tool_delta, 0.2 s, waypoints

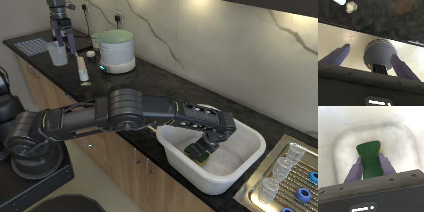R 157 738 684, -22 91 36, 73 -10 68, 42. L -447 449 1100, 0 100 0, 71 0 -70, 110. Camera 772, 0 59 81, 100 0 0

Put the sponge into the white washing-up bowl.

R499500502500500500499 L500499500500500500500
